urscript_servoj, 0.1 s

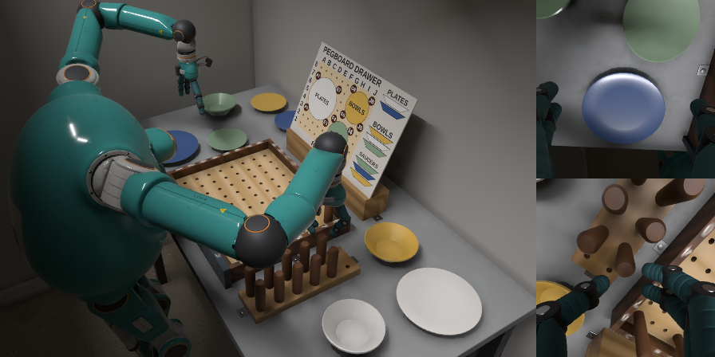R joints 65 86 -49 106 -85 92 88, 422 -375 136, -1 1 -100, -63 78 1, 31, tips 0 -25 145, 12 24 146, -12 23 146. L joints 94 92 -79 121 -76 83 -41, 374 316 166, 0 0 -100, 0 -100 0, 126, tips 0 75 145, 12 -74 147, -12 -74 147. Torso joints 480. Base. Camera -107 -1063 974, 38 69 -62, 87 -49 -2
servoj([1.1335, 1.4958, -0.8637, 1.8529, -1.4762, 1.6019, 1.5293]) # right
rq_move(192) # right
set_thumb([0.000, -0.025, 0.145]) # right
set_index([0.012, 0.024, 0.146]) # right
set_middle([-0.012, 0.023, 0.146]) # right
servoj([1.6482, 1.6009, -1.3871, 2.1165, -1.3347, 1.4543, -0.7074]) # left
rq_move(0) # left
set_thumb([0.000, 0.075, 0.145]) # left
set_index([0.012, -0.074, 0.147]) # left
set_middle([-0.012, -0.074, 0.147]) # left
set_torso([0.480])
set_base([0.000, 0.000, 0.0000])

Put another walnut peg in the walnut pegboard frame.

servoj([1.0899, 1.5042, -0.8746, 1.8669, -1.4969, 1.5551, 1.5497]) # right
rq_move(191) # right
set_thumb([0.000, -0.024, 0.145]) # right
set_middle([-0.012, 0.024, 0.146]) # right
servoj([1.6487, 1.6000, -1.3871, 2.1161, -1.3354, 1.4553, -0.7070]) # left
